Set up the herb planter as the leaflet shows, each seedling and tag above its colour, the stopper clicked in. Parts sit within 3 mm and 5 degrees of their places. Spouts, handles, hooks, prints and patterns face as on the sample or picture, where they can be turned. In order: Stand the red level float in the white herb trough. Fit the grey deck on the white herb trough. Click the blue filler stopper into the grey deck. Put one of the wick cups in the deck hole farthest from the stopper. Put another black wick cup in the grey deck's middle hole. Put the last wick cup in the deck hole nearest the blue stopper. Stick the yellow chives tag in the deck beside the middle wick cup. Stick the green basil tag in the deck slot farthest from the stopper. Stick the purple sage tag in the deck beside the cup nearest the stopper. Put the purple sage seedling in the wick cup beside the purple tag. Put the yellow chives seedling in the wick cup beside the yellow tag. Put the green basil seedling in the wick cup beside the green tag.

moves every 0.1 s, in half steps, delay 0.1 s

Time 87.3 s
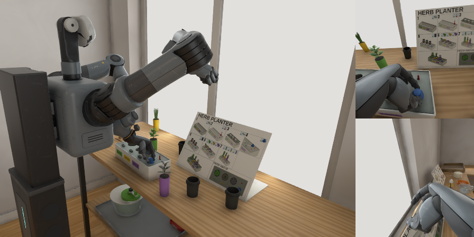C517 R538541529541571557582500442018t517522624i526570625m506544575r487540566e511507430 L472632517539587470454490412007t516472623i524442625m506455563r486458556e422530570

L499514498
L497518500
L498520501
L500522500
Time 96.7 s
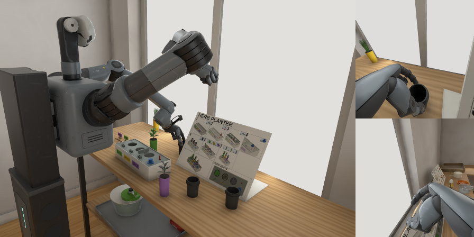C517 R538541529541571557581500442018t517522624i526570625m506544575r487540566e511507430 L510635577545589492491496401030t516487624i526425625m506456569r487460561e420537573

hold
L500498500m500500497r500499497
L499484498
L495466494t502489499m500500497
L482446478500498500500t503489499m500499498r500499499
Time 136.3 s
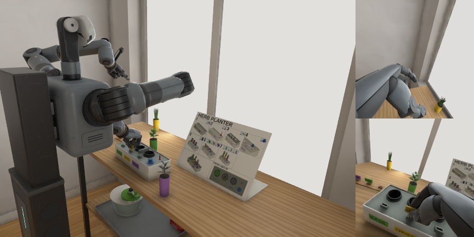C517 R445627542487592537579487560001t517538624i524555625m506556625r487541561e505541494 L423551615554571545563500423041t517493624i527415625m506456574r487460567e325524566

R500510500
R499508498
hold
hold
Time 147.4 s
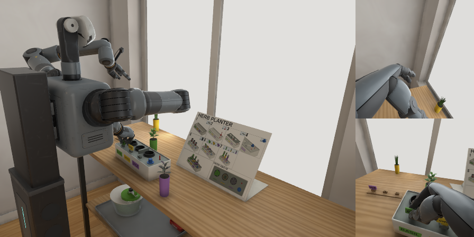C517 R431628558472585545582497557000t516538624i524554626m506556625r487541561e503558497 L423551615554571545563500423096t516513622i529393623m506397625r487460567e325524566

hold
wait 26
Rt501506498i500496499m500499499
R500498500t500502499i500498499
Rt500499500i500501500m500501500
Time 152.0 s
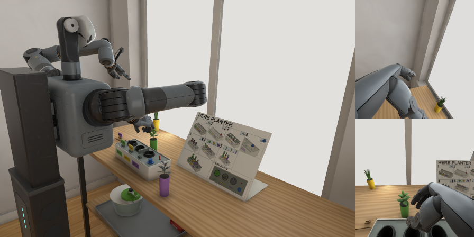C517 R464607553487582556596495529030t517523624i526570625m506570625r487540567e519543475 L423551615554571545563500423096t517513622i529393623m506393625r487460567e325524566

R593442494507530499500
R592442490507530499500
R590442487506530501500
R589442482506532501500
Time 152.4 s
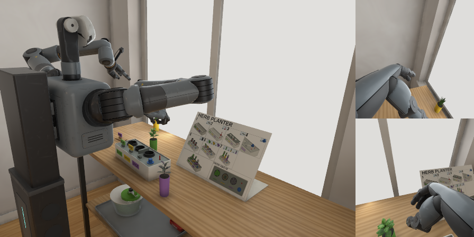C517 R484594551500579562600495507030t517523624i526570625m506570625r487540567e522537462 L423551615554571545563500423096t517513622i529393623m506393625r487460567e325524566

R589440480506532501500
R588442475506530501500
R587442471506530501500
R585442465506530501500
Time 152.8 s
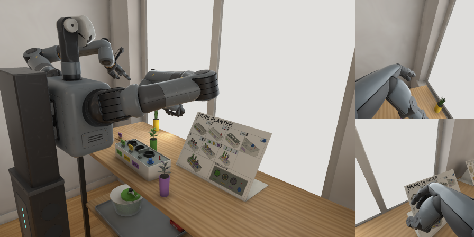C517 R503581547514576563599496484030t517523624i526570625m506570625r487540567e523532449 L423551615554571545563500423096t517513622i529393623m506393625r487460567e325524566

R585444462507530499500
R584446458507532499500
R583448456506532501500
R580452456506532501500
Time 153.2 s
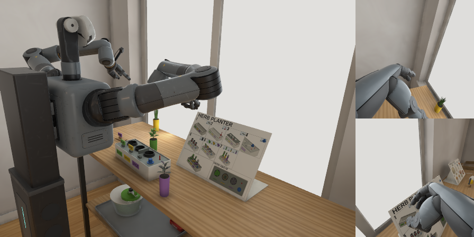C517 R522569538528573562592498462030t517523624i526570625m506570625r487540567e522528438 L423551615554571545563500423096t517513622i529393623m506393625r487460567e325524566

R576458457506530501500
R559472468504524499500
R539484479503518500500
R518494491
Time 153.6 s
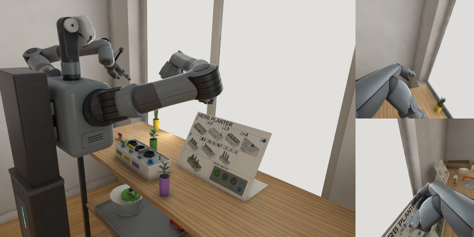C517 R537562530539571558583500444030t517524624i526570625m506570625r487540567e521527432 L423551615554571545563500423096t517513622i529393623m506393625r487460567e325524566

R506498498
hold
hold
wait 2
L501502502501502502500
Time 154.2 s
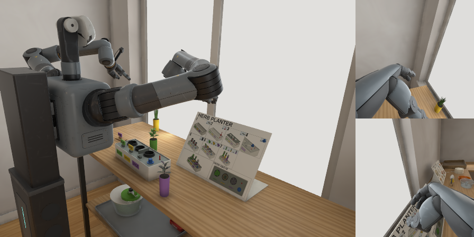C517 R539561529540571558582500442030t517524624i526570625m506570625r487540567e521527432 L423551615554571545563500423096t516513622i529393623m506393625r487460567e325524566

L504512505499506506500
L508530514498516514500
L515550521498526522500
L517568527498536532500
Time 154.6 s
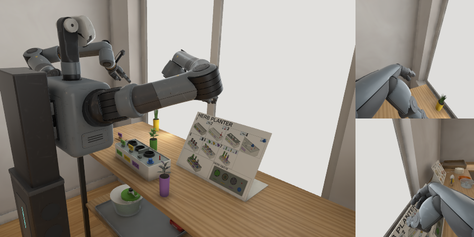C517 R539561529540571558582500442030t517524624i526570625m506570625r487540567e521527432 L425557618552577538554505416096t517513622i529393623m506393625r487460567e326524567

L515588531499544540500
L511604532500552544500
L502618532499558547500
L491628528501562548500
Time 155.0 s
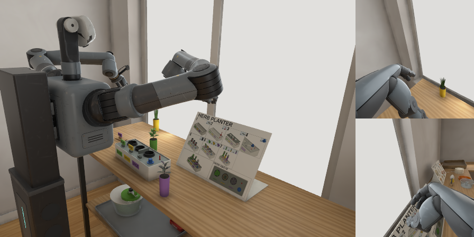C517 R539561529540571558582500442030t517524624i526570625m506570625r487540567e521527432 L426579624535591521517516403096t517513622i529393623m506393625r487460567e328525569

L482634522503566549500
L471634515506566546500
L463628509508564542500
L457618501507560538500
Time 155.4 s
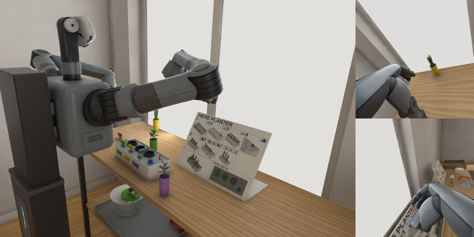C517 R539561529540571558582500442030t517524624i526570625m506570625r487540567e521527432 L420608627510599514464516408096t517513622i529393623m506393625r487460567e330526571

L456602497508554532500
L461584496507546525500
L468564495504536517500
R500500500 L476540496503524510500
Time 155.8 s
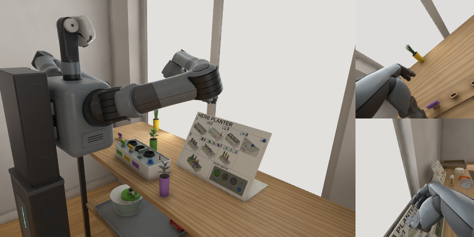C517 R539561529540571558582500442030t517524624i526570625m506570625r487540567e521527432 L411626627495598517433510427096t517513622i529393623m506393625r487460567e331528573

L489518496502512506500
L495506497
hold
L500500500
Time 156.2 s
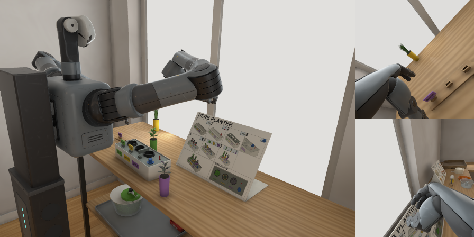C517 R539561529540571558582500442030t517524624i526570625m506570625r487540567e521527432 L410629626494598518428508431096t517513622i529393623m506393625r487460567e331529573

hold
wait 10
L498500501500498500500t500489502i500504502m500504500e493508498
Lt500484502i499510502m500510500
L497500500t500484501i499511501m500511500
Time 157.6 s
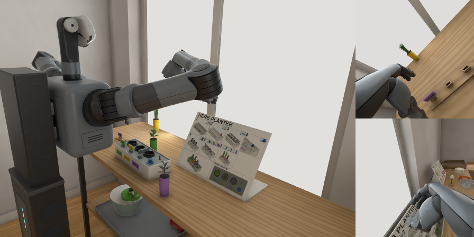C517 R539561529540571558582500442030t517524624i526570625m506570625r487540567e521527432 L410629627493598518429508430094t517507623i529396624m506396625r487460567e331530573

Lt500489500i499512500m500511500
Lt500489500i499510500m500512500
Lt500489500i499511500m500512500
Lt500490500i499511500m500512500
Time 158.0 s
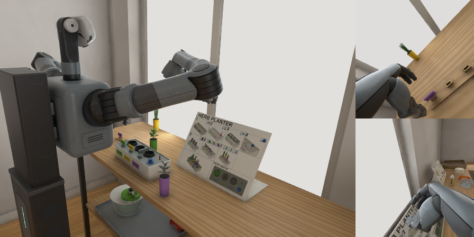C517 R539561529540571558582500442030t517524624i526570625m506570625r487540567e521527432 L410629627494598518429508430062t517490624i527411625m506411625r487460567e331530573

Lt500495500i499511500m500512500
Lt500498500i499510500m500507500
Lt500498500i500505500m500506500
Lt500498500i500503500
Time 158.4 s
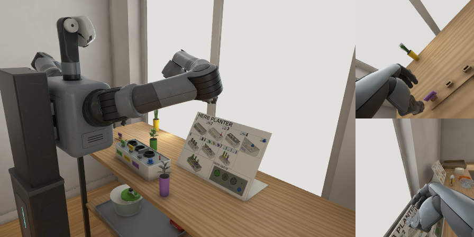C517 R539561529540571558582500442030t517524624i526570625m506570625r487540567e521527432 L410629627494598518429508430042t517483624i526425625m506424625r487460567e331530573

Lt500497500m500503500
L500506500t500497499i500504499m500502499r500500499
L501518502t500498500i500503500m500503500r500500501
L503530503t500496500i499505500m500505500r500500501
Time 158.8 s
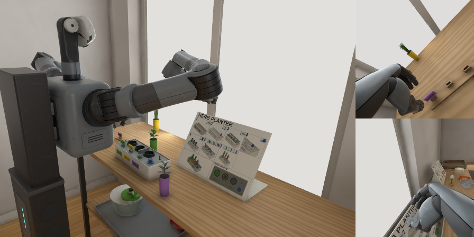C517 R538561529540571558582500442030t517524624i526570625m506570625r487540567e521527432 L410630627494598518429508430036t517480623i526428625m506427624r487460566e332530574

L503538503t500496500i500504500e521512519
L504542502t500495500i499506500m500505500
L503544500t500496500i499505500m500505500r500500499
L504538502t500496500i500505500m500505500
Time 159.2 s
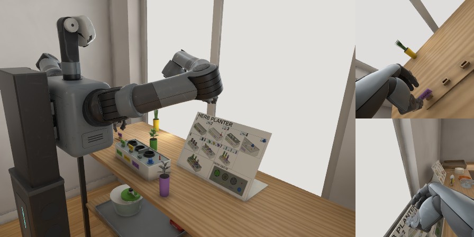C517 R539561529540571558582500442030t517524624i526570625m506570625r487540567e521527432 L410638627493598518429508430025t517475624i525434625m506433625r487460567e337532578

L503532500t500496500i499506500m500505500
L503520500t500496500i499506500m500505500
L502508499t500496500i499506500m500505500
Lt500495500i499506500m500506500
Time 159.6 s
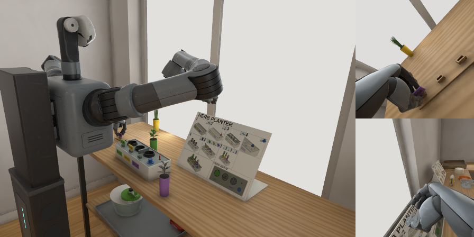C517 R539561529540571558582500442030t517524624i526570625m506570625r487540567e521527432 L411644627494598518429508430014t517471624i525441625m506439625r487460566e339534580

Lt500495500i499506500m500506500
Lt500495500i500505500m500506500
Lt500495500m500505500
Lt500495500i500502499
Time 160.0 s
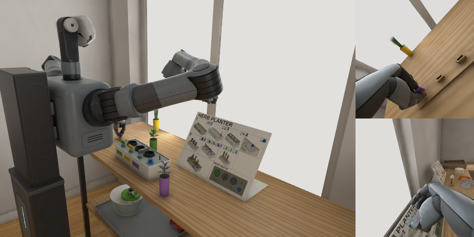C517 R539561529540571558582500442030t517524624i526570625m506570625r487540567e521527432 L411644627494598519429509430002t517466624i524447625m506446625r487460566e339534580

Lt500497499i500504499m500502499
Lt500496498r500500498
Lr500500497
Lr500500497
